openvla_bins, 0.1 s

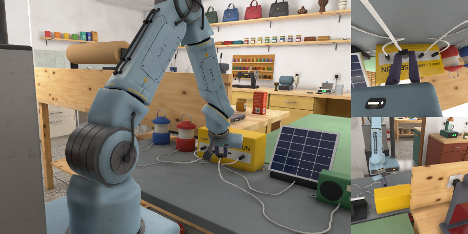R 153 127 951, 13 75 65, -96 -8 28, 17. Base. Camera 379, 2 -98 -18

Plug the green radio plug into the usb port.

130 129 135 128 142 131 0 128 128 128
